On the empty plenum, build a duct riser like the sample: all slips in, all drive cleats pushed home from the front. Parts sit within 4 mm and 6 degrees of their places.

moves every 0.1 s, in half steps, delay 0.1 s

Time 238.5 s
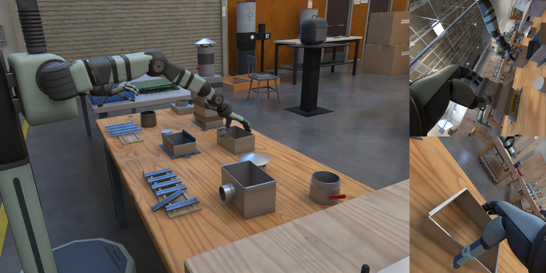C519 R530611573500600500589500546081t513476595i517600597m504602597r490604594e458526525 L412578636581558512442572537036t513485605i520437605m506437605r491466555e303530645

Rt500498499m500500501r500499501
Rt500501501i500496503m500496503r500496503
R498500499t500501501i500496503m500496503r500495503
Rt500503502i500495503m500495503
Rt500504502i500495503m500495503r500495503
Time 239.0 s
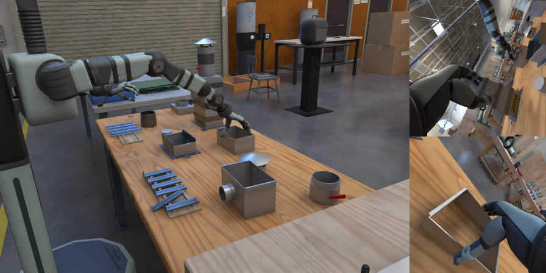C519 R530611574500600500589500546081t513478597i518598599m503599600r490599597e458526525 L412578636581558512442572537036t513485605i520437605m506437605r491466555e303530645

R498498496t500504502m500495503r500496503
Rt500502501i500501500m500495503r500496503
Rt500498499m500495503r500495503
Rt500501501i500496502m500499500r500495502
Rt500512504i500489504m500497500r500497501
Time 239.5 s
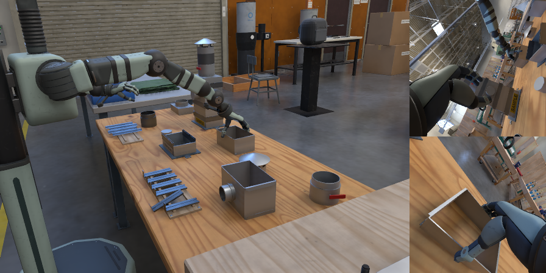C519 R530611574500600501589500546081t513480598i518598600m503593604r490593601e458526525 L412578636581558512442572537036t513485605i520437605m506437605r491466555e303530645

Rt501524507i500485505m500495500r500496501
Rt501529507i500484505m500492501r500496501
Rm500491501r500494502
Rt500527505i499483505m500490502
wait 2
R499482497
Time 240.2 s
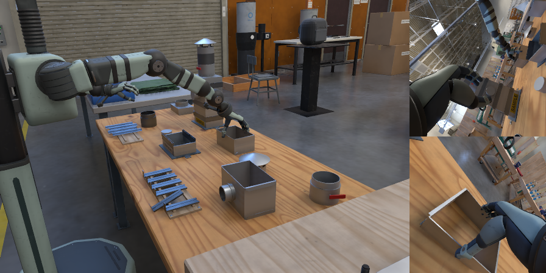C519 R530610573500600501589500546081t513485601i517594601m503593604r490593601e458526525 L412578636581558512442573537036t513485605i520437605m506437605r491466555e303530645

R498460496
R483434496
R460418496500502500500t497524504i500481505m501488501r501492502
R436418497
R417430497498502499500
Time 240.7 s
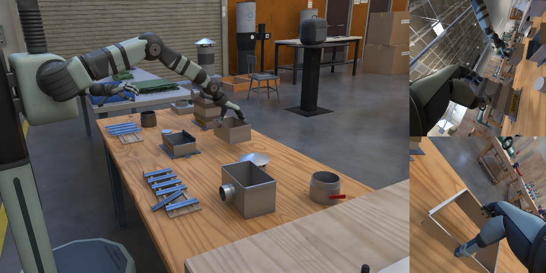C519 R526599573499600501589500546081t515485601i517595601m503593604r489593601e456512523 L412578636581558512442572537036t513485605i520437605m506437605r491466555e303530645

R408436498
R407444500500502500500t495525504r501493502
R401458499
R394472499
R391490499500502500500
